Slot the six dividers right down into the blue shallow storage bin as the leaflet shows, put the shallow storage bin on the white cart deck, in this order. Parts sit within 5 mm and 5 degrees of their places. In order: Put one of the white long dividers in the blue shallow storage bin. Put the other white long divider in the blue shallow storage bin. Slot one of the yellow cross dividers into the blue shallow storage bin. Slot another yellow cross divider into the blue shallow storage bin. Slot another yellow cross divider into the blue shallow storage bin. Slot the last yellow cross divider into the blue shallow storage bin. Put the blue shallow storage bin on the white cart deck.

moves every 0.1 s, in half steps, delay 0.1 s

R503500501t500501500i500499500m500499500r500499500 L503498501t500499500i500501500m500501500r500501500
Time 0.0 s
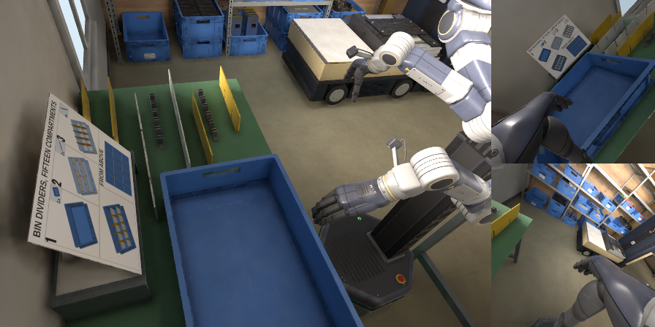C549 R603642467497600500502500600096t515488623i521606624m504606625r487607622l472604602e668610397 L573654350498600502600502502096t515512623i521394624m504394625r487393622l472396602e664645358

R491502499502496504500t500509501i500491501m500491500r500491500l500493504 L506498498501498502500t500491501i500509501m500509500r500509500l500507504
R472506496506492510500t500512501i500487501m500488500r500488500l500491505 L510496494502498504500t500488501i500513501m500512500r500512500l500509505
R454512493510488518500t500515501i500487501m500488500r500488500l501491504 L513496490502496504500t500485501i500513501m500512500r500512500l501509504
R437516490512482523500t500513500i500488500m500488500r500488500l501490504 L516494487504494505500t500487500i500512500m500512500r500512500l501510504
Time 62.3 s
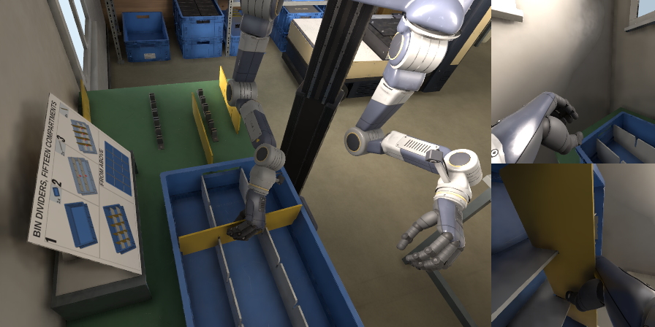C549 R512695354434571475542508410001t513536625i521552626m504552624r487549621l473550609e511655464 L599639319436569467498541591025t515473624i521433625m504433625r488433622l472430609e608656419

R497496499504506500500
R497496499504508500500
R497498499
R498498501502502499500
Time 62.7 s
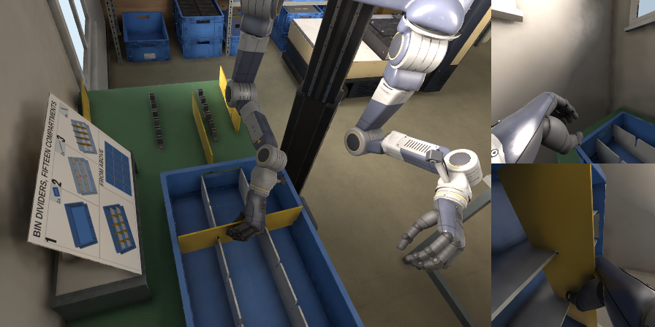C549 R512695354433571480539511409001t513536625i521552625m504552624r487549621l473550609e511654461 L599639319436569467498541591025t515473624i521433625m504433625r488433622l472430609e608656419

hold
Rt499515495r501497499
hold
R499498503500502500500
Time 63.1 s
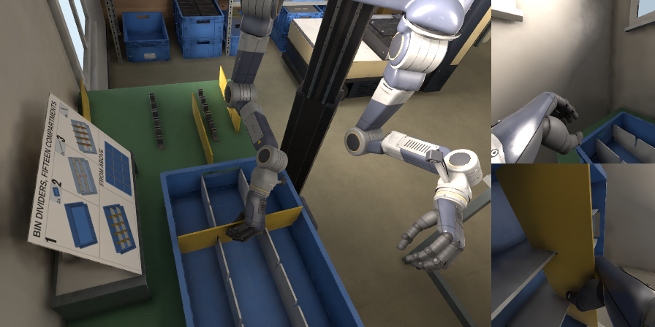C549 R512695354433572481539512408001t513536625i521552625m504552624r487549621l473550609e510654460 L599639319436569467498541591025t515473624i521433625m504433625r488433622l472430609e608656419

R500500500499504498500
R499500498498506496500
R498500501
R499502503
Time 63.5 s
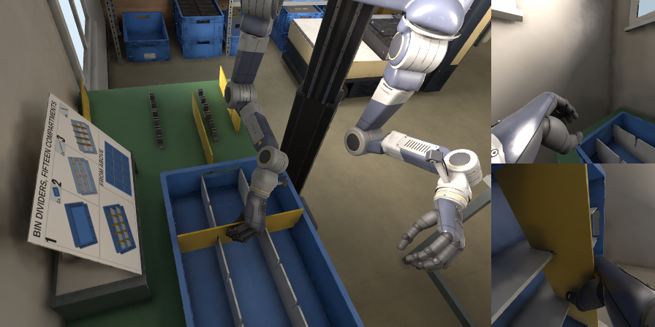C549 R512695353434573482536510407001t513536625i521552625m504551624r488549621l473550609e510654459 L599639319436569467498541591025t515473624i521433625m504433625r488433622l472430609e608656419

R499506503
R499508503
R499508503
R499508503
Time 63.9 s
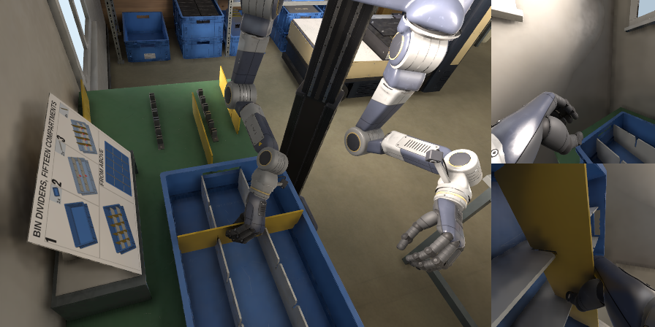C549 R512697353433573483536511407001t513536625i521552625m504551624r488549621l473550609e510654459 L599639319436569467498541591025t515473624i521433625m504433625r488433622l472430609e608656419

R499508503t498515495i500491496m500499500
R499508503
R499508503
R499508503
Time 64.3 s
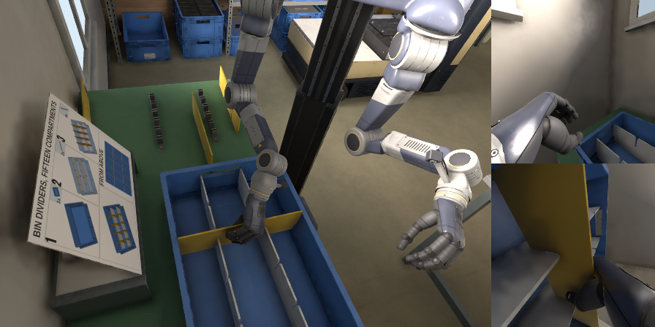C549 R512699353433573483536511407001t512536625i522552625m504551625r488549621l473550609e510654459 L599639319436569467498541591025t515473624i521433625m504433625r488433622l472430609e608656419

R499508503
R499508503
R499508503
R499508503
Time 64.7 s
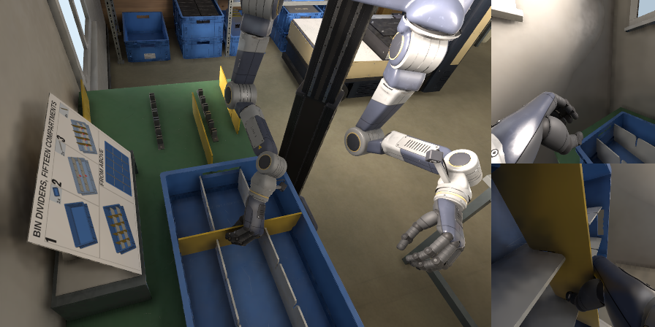C549 R512701353433573483536511407001t512536625i522552625m504552625r488549621l473550609e510654459 L599639319436569467498541591025t515473624i521433625m504433625r488433622l472430609e608656419

R499508503
R499508503502500499500
hold
hold
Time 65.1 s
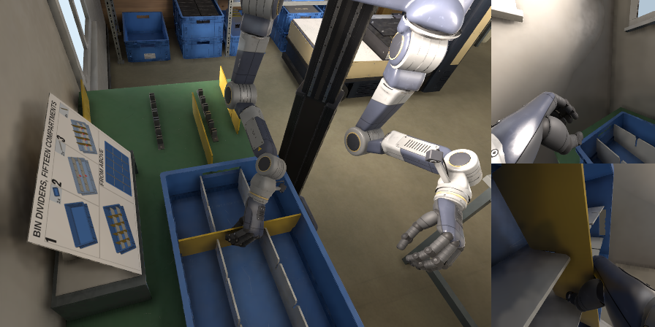C549 R512702353434573483536511407001t512536625i522552625m504552625r488549621l473550609e510654459 L599639319436569467498541591025t515473624i521433625m504433625r488433622l472430609e608656419

hold
R499512503499500498500
R497526503498500496500
R497526503
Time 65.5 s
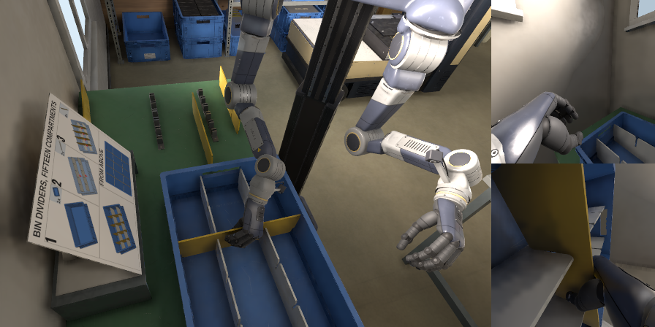C549 R512705353434573483536511407001t512536625i522552625m504552625r487549621l473550609e510654459 L599639319436569467498541591025t515473624i521433625m504433625r488433622l472430609e608656419

R499520503
R499520503
R497524503
R496520502
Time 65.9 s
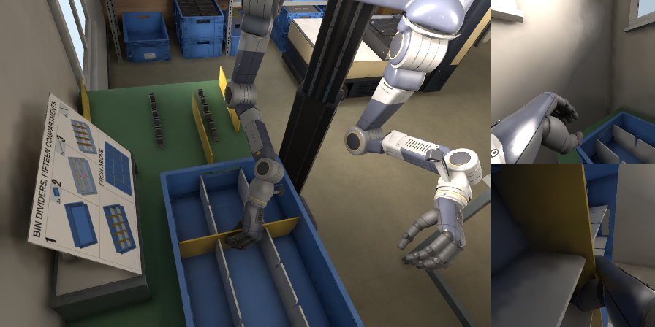C549 R512708353434573482536510407001t508535624i522551625m504551625r488549621l473550609e511654459 L600639319436569467498542591025t515473624i521433625m504433625r488433622l472430609e608655419

Rt504516495i499493497r501496498
hold
hold
R495508504502498499500t506517495m500499499r500498499
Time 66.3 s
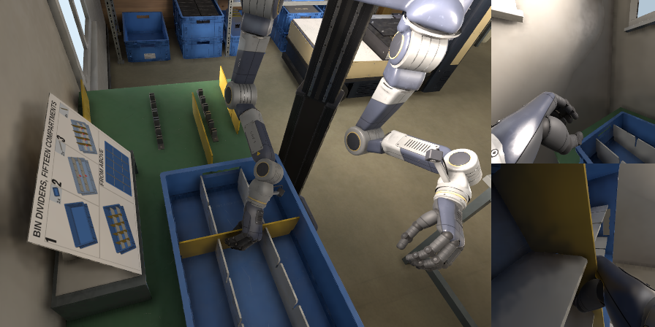C549 R512708353435574482536509407001t508534625i521550624m504551624r488548621l473550609e510654458 L599639319436569467498542591025t515473624i521433625m504433625r488433622l472430609e608655419

R493502505503498497500
R493498505502500495500
R495494504500500496500
R495494504
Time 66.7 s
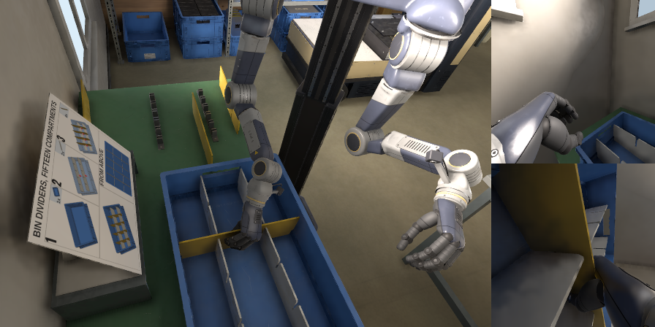C549 R512708353437576483537510407001t510535624i521552625m504551624r487548621l473550609e510654459 L599639318436569467498541591025t515473624i521433625m504433625r488433622l472430609e608656419

hold
hold
hold
R496506502
R497512503
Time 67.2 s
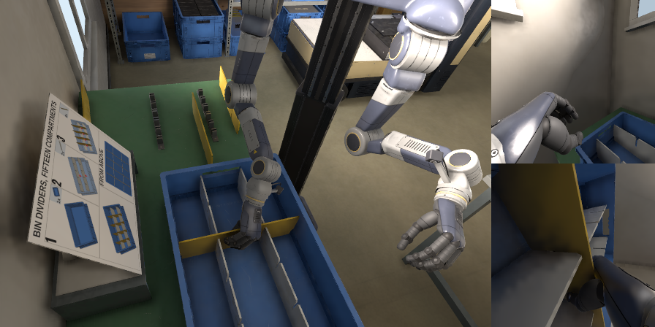C549 R512708354438576483537509408001t511536624i522552625m504552624r487549621l473550609e510654460 L600639319436569467498541591025t515473624i521433625m504433625r488433622l472430609e608656419

R495512504
hold
Rt505515495i499491496r501496498
hold
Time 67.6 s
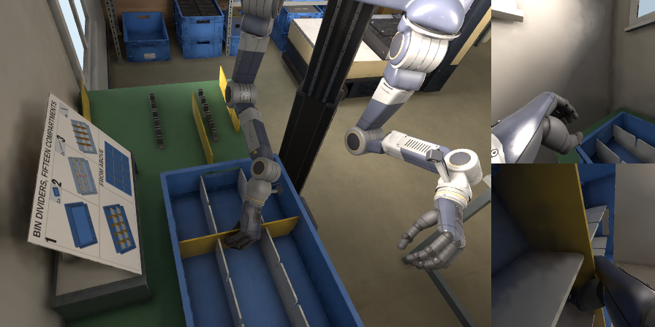C549 R512708354438576482537509407001t510536624i521552625m504551624r487549621l473550609e510654460 L600639319436569467498541591025t515473624i521433625m504433625r488433622l472430609e608655419

hold
R497504503503500497500
R497498503
R499494503503502497500
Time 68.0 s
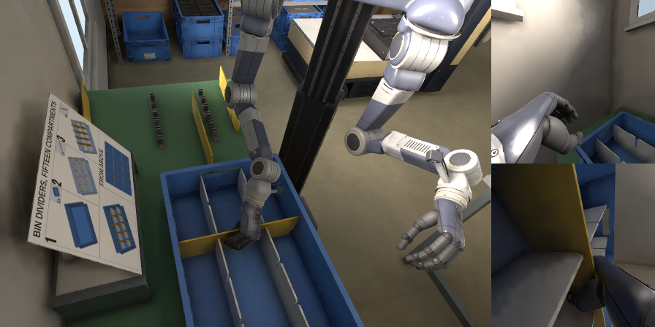C549 R512708353439577483537509408001t511535624i522551624m504551624r488548621l473550609e510654460 L599639319436569467498541591025t515473624i521433625m504433625r488433622l472430609e608656419

R502490504503502497500
R502490504
hold
hold
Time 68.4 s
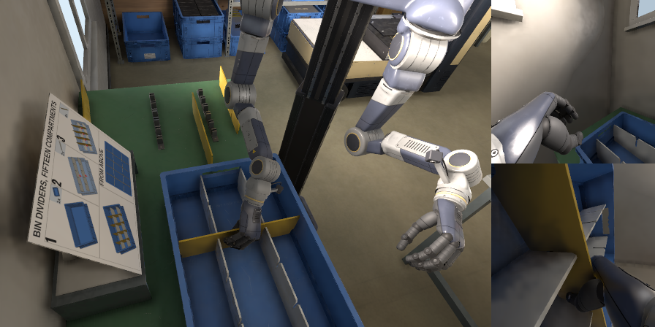C549 R512707354440578485536510407001t512535624i522552625m504551624r488548621l473550609e510654459 L599639318436569467498541591025t515473624i521433625m504433625r488433622l472430609e608656419

R501498502
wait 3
R503498501
hold
hold
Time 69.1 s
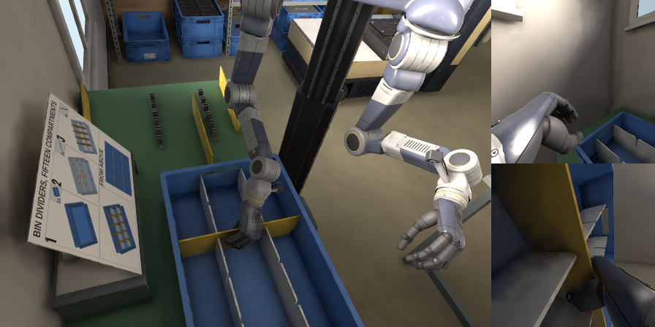C549 R512707353440578485536510407001t512535624i522552625m504551624r488548621l473550609e510654459 L599639319436569467498541591025t515473624i521433625m504433625r488433622l472430609e608656419

R503498503498500496500
R506496504500500496500
R508496503500500496500
R509496505500498496500
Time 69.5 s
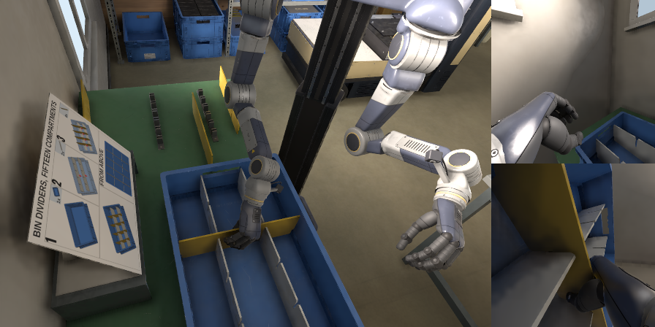C549 R512707353441579485536509407001t512535624i522552625m504551624r488548621l473550609e510654459 L599639318436569467498541591025t515473624i521433625m504433625r488433622l472430609e608656419

hold
R506498504
R505502502
R505504502
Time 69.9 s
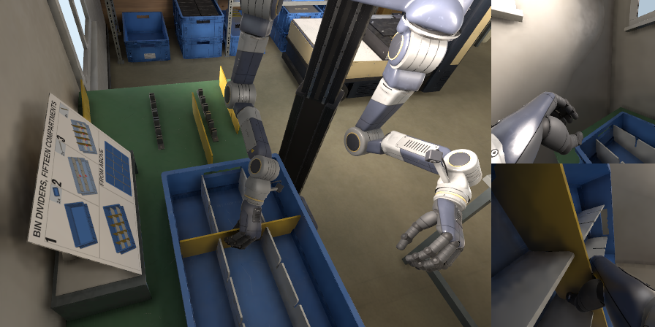C549 R512707354442580485537509408001t512535624i522552625m504551624r488548621l473550609e510654460 L599639319436569467498541591025t515473624i521433625m504433625r488433622l472430609e608656420

R503504503
R503504503
R502504504
R501502502
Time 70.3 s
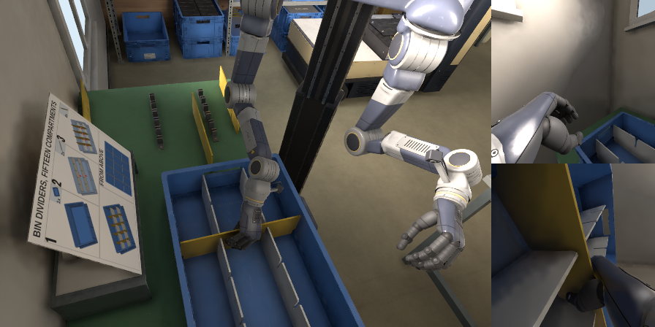C549 R513708354442580485537509408001t512535624i522552625m504551624r488548621l473550609e510654459 L599639319436569467498541591025t515473624i521433625m504433625r488433622l472430609e608656420

hold
R501500502
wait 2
R499504503
R499510503i498491496m500500501r501498499
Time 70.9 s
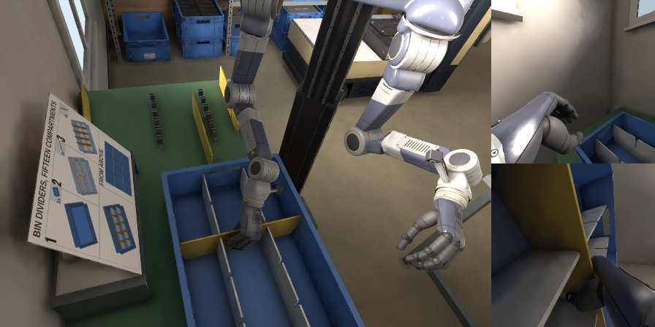C549 R513709354443580485537509408001t512535624i522552625m504551624r488548621l473550609e510654459 L599639319436569467498541591025t515473624i521433625m504433625r488433622l472430609e608656420

R499512503
R498510501
Rm500499499
hold
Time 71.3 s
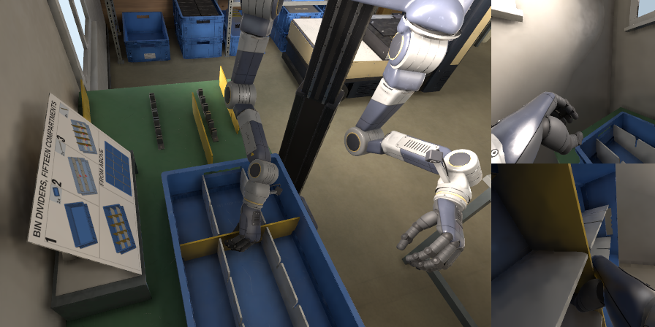C549 R513711353443580484537509408001t512535624i520552624m504552625r488548621l473550609e510654459 L599639319436569467498541591025t515473624i521433625m504433625r488433622l472430609e608656419

hold
R497504503t502512497i500493498r500499499
Rt501504499i500498499r500499500
R497502503t500499500i500501500m500501500r500501500l500501500
Rt500498500i500502500m500503501r500502500l500503500
Rt500497500i500503500m500504501r500504500l500504500
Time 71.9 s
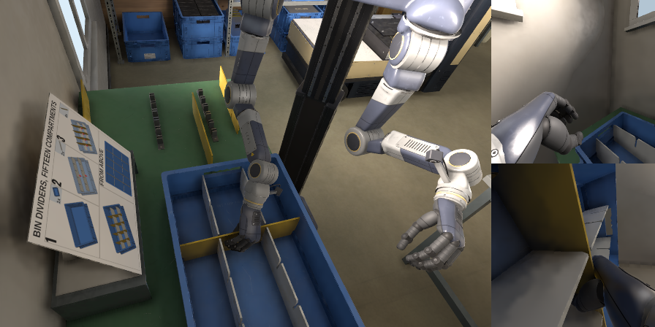C549 R513711354443580484538509408003t511534625i520552625m504552624r488549621l473550609e510654459 L600639319436569467498541591025t515473624i521433625m504433625r488433622l472430609e608656419

R499500503t500496500i500504500m500505500r500505500l500505500
Rt502495500i500509500m500509500r500509500l500515500
Rt503498500i501508501m500508500r500508500l500512500
Rr500509501
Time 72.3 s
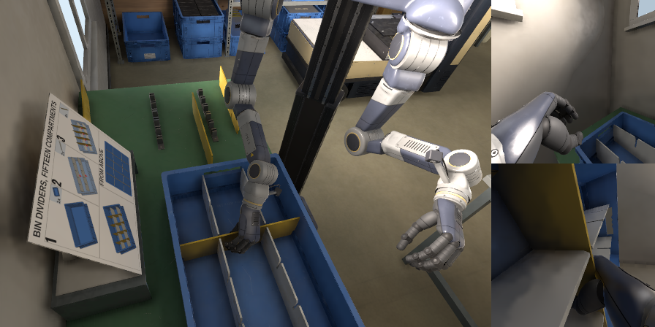C549 R512712354443580485537509408013t512530625i520558625m504558625r488555621l473558610e510654459 L599639318436569467498541591025t515473624i521433625m504433625r488433622l472430609e608656419

Rl500502500
Rt501500500
R499498503t501500500i500501500
hold
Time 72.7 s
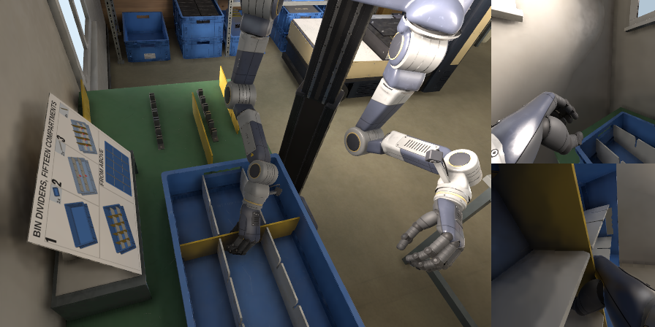C549 R512712354443580485537509408019t514529625i521563626m504563625r488564622l473566610e510654459 L599639319436569467498541591025t515473624i521433625m504433625r488433622l472430609e608656419

R499496503
hold
hold
R501496502
R501478502
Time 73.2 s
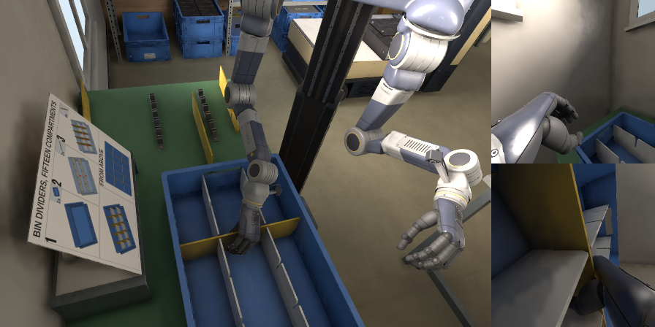C549 R512711354443580485537509408019t515529625i521564626m504563625r488564622l473566610e510654459 L599639319436569467498541591025t515473624i521433625m504433625r488433622l472430609e608656419

R501458502
R499442503
R499428503
R501418502
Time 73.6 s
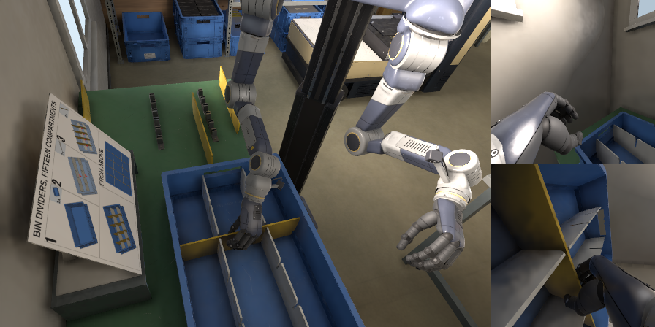C549 R512701354443580484537509408019t515529625i521564626m504563625r488564622l473566610e510654460 L599639319436569467498541591025t515473624i521433625m504433625r488433622l472430609e608656419

R501416502
R498422501
R498432501
R501446502
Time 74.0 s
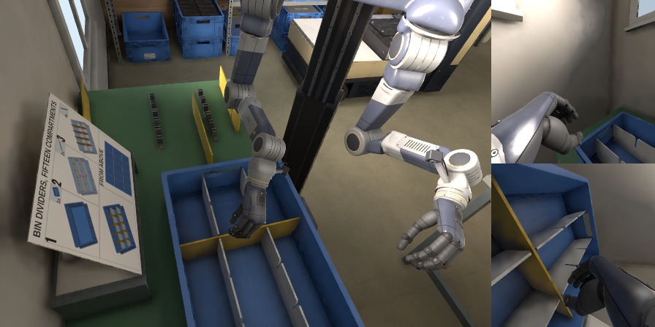C549 R512684354443580484537509408019t515529625i521564626m504563625r488564622l473566610e510654459 L599639319436569467498541591025t515473624i521433625m504433625r488433622l472430609e608656420

R501462502
R499480503
hold
hold
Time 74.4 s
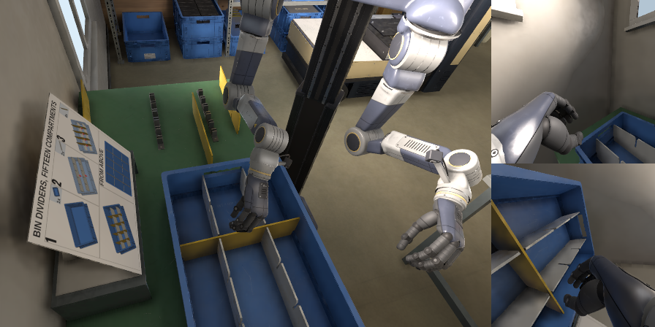C549 R512677354443580485537509408019t515529625i521564626m504563625r488564622l473566610e509653456 L599639319436569467498541591025t515473624i521433625m504433625r488433622l472430609e608656419

hold
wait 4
R481498517500506500500t500501500i500499500m500499500r500499500l500499500
R462500533500510500500
R445500549498514501500t500501500
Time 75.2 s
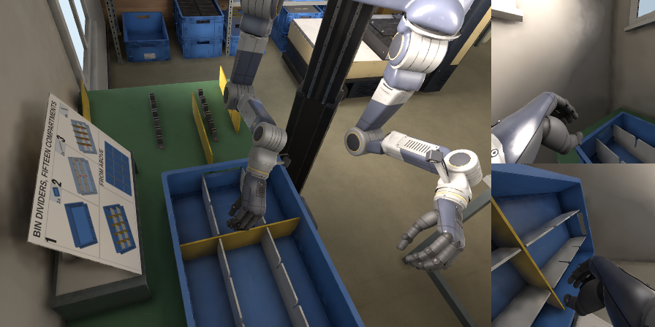C549 R510677356442580486535509407018t515530625i521563626m504563625r488564622l473565610e509654457 L599639318436569467498541591025t515473624i521433625m504433625r488433622l472430609e608656419

R432500559498518501500
R426500566498520501500
R422500567498520501500
R419500566498520501500
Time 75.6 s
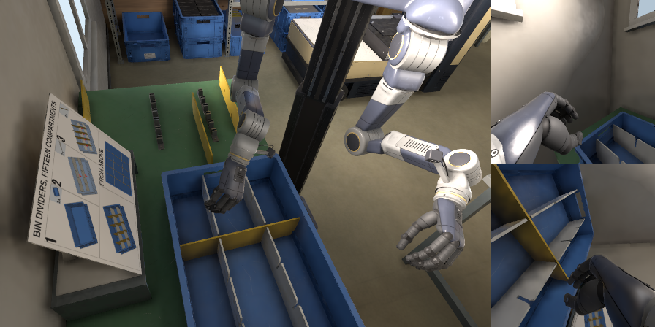C549 R495677369441580493522508403017t515530625i521563626m504563625r488563622l473565610e514655469 L599639319436569467498541591025t515473624i521433625m504433625r488433622l472430609e608656419

R419500566498522501500
R422500567500522500500
R422500567498522501500
R420500568498522501500
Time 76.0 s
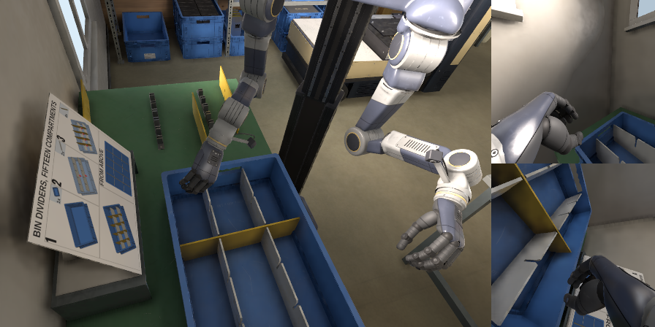C549 R477678384440580502506507400017t515530625i521563626m504563625r488563622l473565610e521655479 L599639319436569467498541591025t515473624i521433625m504433625r488433622l472430609e608656419

R420500568498520501500
R421500566498520501500
R421500566498522501500
R420500568498522501500
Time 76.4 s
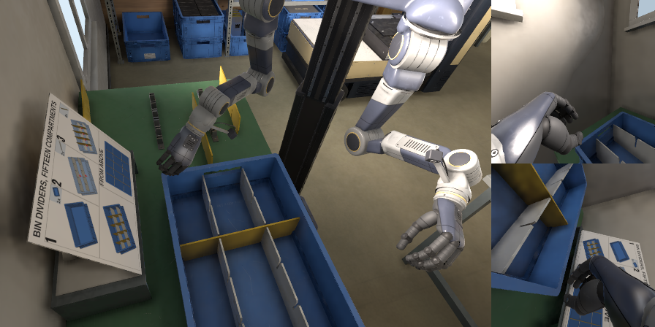C549 R459678398441580510490505401017t515530625i521563626m504563625r488563622l473565610e527654483 L599639319436569467498541591025t515473624i521433625m504433625r488433622l472430609e608656419

R420500568498520501500
R420500568500520500500
R419500566500522500500
R421500566498522501500
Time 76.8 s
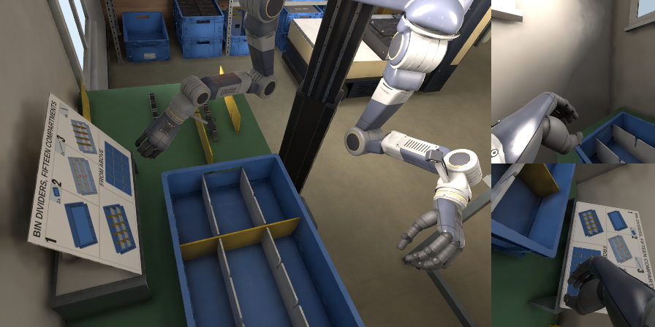C549 R441678413444581518474504403017t515530625i521563626m504563625r488563622l473565610e529654481 L599639319436569467498541591025t515473624i521433625m504433625r488433622l472430609e608656419

R422500567498520501500
R422500567498520501500
R420500568498522501500
R420500568499522503500
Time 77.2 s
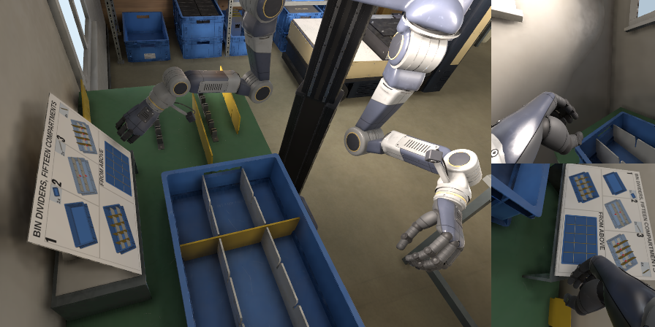C549 R424678428447581526459503409017t515530625i521563626m504563625r488563622l473565610e525655476 L599639319436569467498541591025t515473624i521433625m504433625r488433622l472430609e608656419

R421500566499520503500
R421498566498520501500
R422498567498520501500e445498482
R420500568498520501500
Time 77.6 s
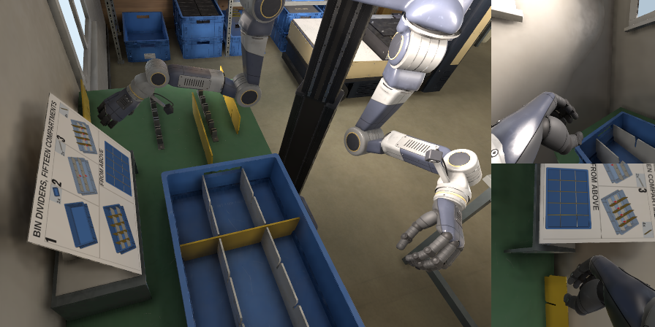C549 R406678443452581533445501416017t515530625i521563626m504563625r488563622l473565610e515656470 L599639319436569467498541591025t515473624i521433625m504433625r488433622l472430609e608656419

R420500568498522501500
R421498566498522501500
R422498567498520501500
R422498567499520503500
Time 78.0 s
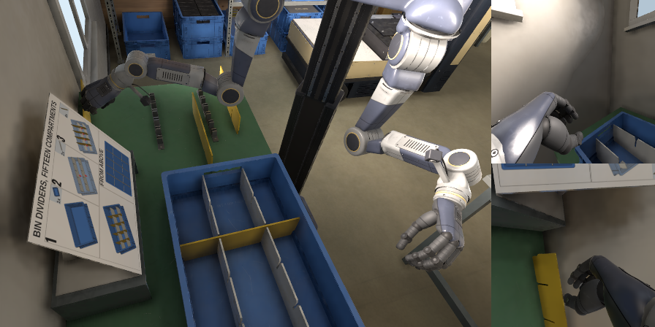C549 R388679458458581540432500426017t515530625i521563626m504563625r488563622l473565610e502654466 L599639319436569467498542591025t515473624i521433625m504433625r488433622l472430609e608656419

R423500565499520503500
R428500561498520501500
R436498555498518501500
R451498542499512503500
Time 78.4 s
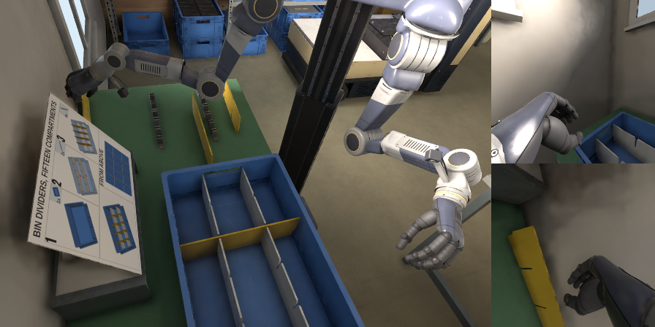C549 R371679472464582544422500438017t515530625i521563626m504563625r488563622l473565610e486648465 L599639319436569467498542591025t515473624i521433625m504433625r488433622l472430609e608656419

R469498528499508503500
R487496514
R497496503
hold
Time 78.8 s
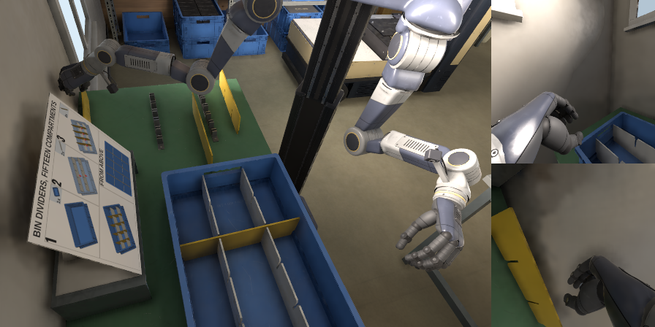C549 R365679477466582546419499442017t515530625i521563626m504563625r488563622l473565610e478644466 L599639319436569467498542591025t515473624i521433625m504433625r488433622l472430609e608656419

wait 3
R504498498
hold
R504498500
hold
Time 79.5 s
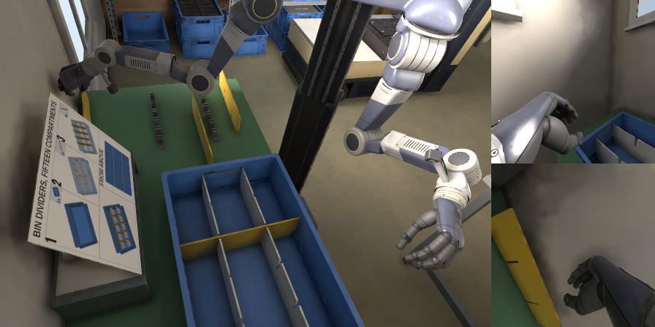C549 R365679477465582546419498442017t515530625i521563626m504563625r488563622l473565610e479644466 L599639319436569467498542591025t515473624i521433625m504433625r488433622l472430609e608656419

hold
hold
R503522501500502500500
R503546501
R504564500
